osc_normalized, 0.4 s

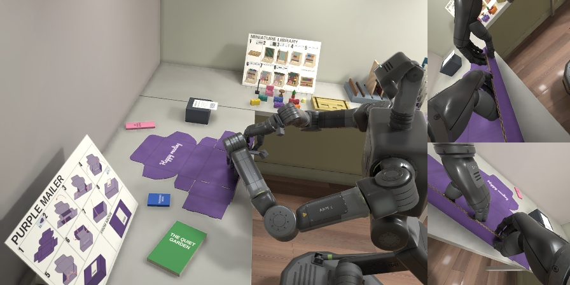R 516 -95 838, 9 1 -100, 99 8 9, 7, tips 14 38 123, 21 66 124, 4 53 125, -12 58 122, -28 60 109. L 536 14 797, 1 0 -100, -7 100 0, 43, tips 15 -18 124, 21 -76 125, 4 -76 125, -12 -77 122, -28 -78 110. Base. Camera 367 1104 1658, 20 -81 -56, -95 -30 9

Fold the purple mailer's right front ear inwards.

[0.013, -0.021, 0.011, 0.000, 0.000, 0.000, 0.87, -0.011, -0.076, 0.020, 0.000, 0.022, 0.001, -0.004, 0.050, 0.016, 0.000, 0.007, 0.000, 0.000, 0.007, 0.000, 0.000, 0.002, 0.000, 0.000, 0.000, 0.000, 0.42, 0.000, 0.000, 0.000, 0.000, 0.000, 0.000, 0.000, 0.000, 0.000, 0.000, 0.000, 0.000, 0.000, 0.000, 0.000, 0.000, 0.000, 0.000]
